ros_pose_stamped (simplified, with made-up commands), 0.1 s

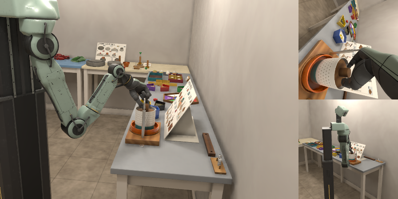R 292 487 174, 58 10 -81, -18 98 0, 25, tips 19 25 149, 19 87 150, 8 52 84, -13 48 74. Base. Camera 1039 -694 632, -50 82 -29, 84 54 5
pose: {position: {x: 0.2917, y: 0.4873, z: 0.1742}, orientation: {x: -0.088, y: 0.947, z: 0.026, w: 0.309}}
gripper: {position: 0.0250}
thumb: {thumb_x: 0.0189, thumb_y: 0.0250, thumb_z: 0.1488}
index: {index_x: 0.0194, index_y: 0.0867, index_z: 0.1501}
middle: {middle_x: 0.0082, middle_y: 0.0517, middle_z: 0.0843}
ring: {ring_x: -0.0133, ring_y: 0.0484, ring_z: 0.0745}
base: {forward: 0.0000, left: 0.0000, turn_left: 0.000}

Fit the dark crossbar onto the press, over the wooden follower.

pose: {position: {x: 0.2895, y: 0.4868, z: 0.1921}, orientation: {x: -0.088, y: 0.947, z: 0.027, w: 0.309}}
gripper: {position: 0.0255}
thumb: {thumb_x: 0.0198, thumb_y: 0.0251, thumb_z: 0.1488}
index: {index_x: 0.0194, index_y: 0.0876, index_z: 0.1501}
middle: {middle_x: 0.0082, middle_y: 0.0522, middle_z: 0.0881}
ring: {ring_x: -0.0133, ring_y: 0.0481, ring_z: 0.0790}
